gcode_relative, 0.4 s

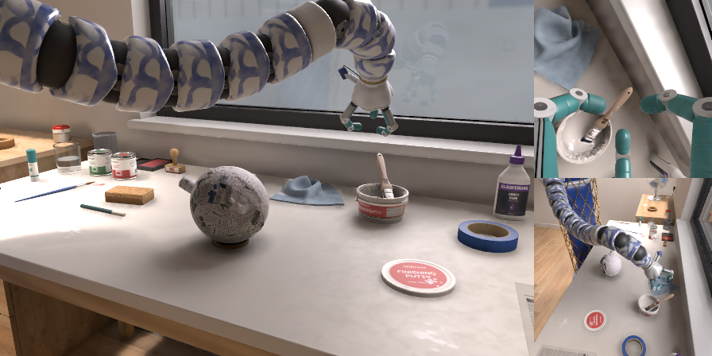R 996 36 205, 32 53 -78, 94 -27 20, 42, tips 0 -29 132, 25 15 133, -25 14 132. Camera 425 -923 387, 29 92 -28, 95 -31 0

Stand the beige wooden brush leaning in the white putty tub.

M2
